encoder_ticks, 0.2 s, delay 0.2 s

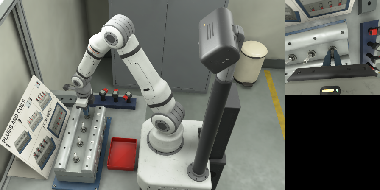R joints 24 29 125 0 27 163, 449 -172 150, 0 0 -100, -12 -99 0, 10. Torso joints 605. Base. Camera 131 856 1341, 3 -70 -71, -100 -7 2
2319,2375,3465,2046,2353,3907,10,605,0,0,2048

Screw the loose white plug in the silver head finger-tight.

2316,2376,3466,2040,2348,3619,24,605,0,0,2048
